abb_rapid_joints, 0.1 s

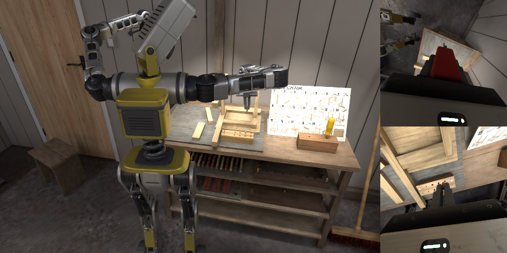R joints 99 75 -111 100 -93 81 34, 401 -425 962, -3 -8 -100, -17 -98 8, 6. L joints 124 24 -103 75 -60 99 141, 479 116 1225, 0 -2 -100, 100 1 0, 42. Torso joints 471. Base. Camera -858 -282 1620, 84 12 -53, 12 -99 -4
T_ROB_R: MoveAbsJ [99.2,75.4,-111.4,99.9,-93.2,80.8,34.3], vmax, fine, tool0;
T_ROB_R: g_MoveTo 6.0;
T_ROB_L: MoveAbsJ [124.0,24.0,-103.1,75.2,-59.6,98.6,141.0], vmax, fine, tool0;
T_ROB_L: g_MoveTo 41.8;
Set_torso [471.3];
Set_base [0.0,0.0,0.0];

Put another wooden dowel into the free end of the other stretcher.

T_ROB_R: MoveAbsJ [101.8,71.1,-108.4,90.3,-90.2,86.3,27.8], vmax, fine, tool0;
T_ROB_R: g_MoveTo 0.1;
T_ROB_L: MoveAbsJ [124.1,24.0,-103.1,75.1,-59.6,98.7,141.0], vmax, fine, tool0;
T_ROB_L: g_MoveTo 31.8;
Set_base [0.0,0.1,0.0];
